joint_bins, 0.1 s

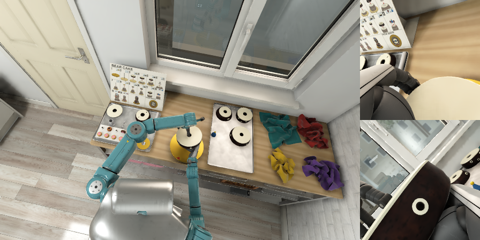R joints 19 4 -28 106 -8 -23 107, 571 5 155, 48 88 1, 88 -48 -2, 48, tips 14 4 125, 15 90 126, 6 44 72. L joints 106 3 -90 58 80 -101 115, 589 37 189, -17 -28 -94, -45 -83 33, 74, tips 15 -2 124, 23 -92 125, 6 -91 125. Torso joints 260. Base. Camera 74 -90 1263, 47 15 -87, 42 -90 7

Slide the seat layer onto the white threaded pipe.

127 127 129 125 128 133 128 127 127 129 128 128 128 128 128 128 128 128 128 127 130 127 128 130 194 128 128 128 128 128 128 128 128 128 128 128 128 128
